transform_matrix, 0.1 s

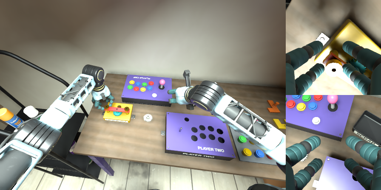R 492 -209 218, 65 4 -75, 6 -100 0, 33, tips 19 -25 131, 19 24 131, -19 24 131, -19 -24 131. L 582 144 80, 0 0 -100, 44 -90 0, 25, tips 18 20 131, 19 -22 131, -19 -21 131, -19 21 131. Base. Head -7 50. Camera 130 -10 681, 63 -8 -77, -12 -99 0
right matrix: 0.754 0.060 0.655 0.492 0.045 -0.998 0.040 -0.209 0.656 -0.001 -0.755 0.218; gripper: 0.033; thumb: 0.019 -0.025 0.131; index: 0.019 0.024 0.131; middle: -0.019 0.024 0.131; ring: -0.019 -0.024 0.131
left matrix: 0.899 0.438 -0.003 0.582 0.438 -0.899 -0.003 0.144 -0.004 0.002 -1.000 0.080; gripper: 0.025; thumb: 0.018 0.020 0.131; index: 0.019 -0.022 0.131; middle: -0.019 -0.021 0.131; ring: -0.019 0.021 0.131
base: 0.000 0.000 0.000
head: -0.120 0.879

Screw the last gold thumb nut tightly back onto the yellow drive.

right middle: -0.019 0.024 0.132
left matrix: 0.979 0.206 -0.004 0.583 0.206 -0.979 0.002 0.139 -0.003 -0.003 -1.000 0.081; gripper: 0.019; thumb: 0.018 0.018 0.131; index: 0.019 -0.017 0.130; middle: -0.019 -0.017 0.130; ring: -0.019 0.016 0.130
